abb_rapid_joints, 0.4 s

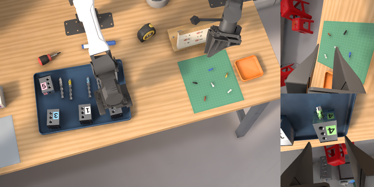R joints 6 13 99 47 91 0, 434 -260 81, 35 2 -93, -10 99 -1, 66. L joints 26 -25 135 24 87 111, 352 106 164, 64 -35 -69, -74 -4 -67, 32. Camera 982 -221 1671, -33 4 -94, 20 98 -3
T_ROB_R: MoveAbsJ [6.5,13.4,98.7,47.1,90.9,0.3], vmax, fine, tool0;
T_ROB_R: g_MoveTo 66.0;
T_ROB_L: MoveAbsJ [25.6,-24.8,134.6,23.5,87.4,111.2], vmax, fine, tool0;
T_ROB_L: g_MoveTo 32.1;

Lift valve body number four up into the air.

T_ROB_R: MoveAbsJ [6.5,17.9,103.0,39.5,91.0,2.8], vmax, fine, tool0;
T_ROB_L: MoveAbsJ [32.9,-19.6,130.3,18.2,88.3,104.4], vmax, fine, tool0;
